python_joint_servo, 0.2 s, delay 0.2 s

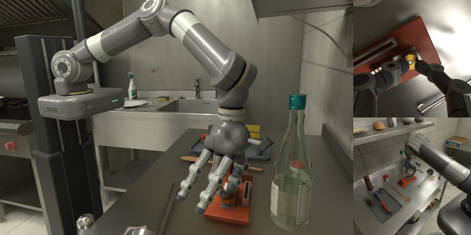R joints -21 63 -45 77 24 68 60, 712 -74 63, -2 -7 -100, -31 -95 7, 8, tips 0 -17 176, 30 125 157, 0 14 178, -30 125 157. Torso joints 884. Camera 902 -577 389, -53 81 -25, 84 53 -5
arm.servo_j([-0.375, 1.107, -0.785, 1.338, 0.414, 1.193, 1.049])
arm.gripper.move(0.008)
arm.move_thumb(0.000, -0.017, 0.176)
arm.move_index(0.030, 0.125, 0.157)
arm.move_middle(0.000, 0.014, 0.178)
arm.move_ring(-0.030, 0.125, 0.157)
torso.move(0.884)

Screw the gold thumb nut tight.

arm.servo_j([-0.398, 1.173, -0.869, 1.298, 0.479, 1.287, 1.397])
arm.move_ring(-0.030, 0.124, 0.157)
